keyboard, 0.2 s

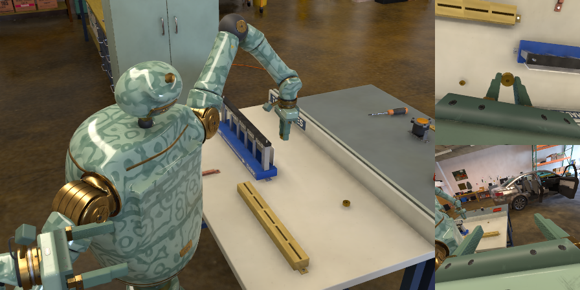R -193 548 574, 92 7 39, 39 -3 -92, 110. L 234 807 1427, -2 100 0, -25 -1 97, 26. Base. Camera 1025, -1 51 86, 100 2 0

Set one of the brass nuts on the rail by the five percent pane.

L> a29 f3 w23 i1 q19 x26
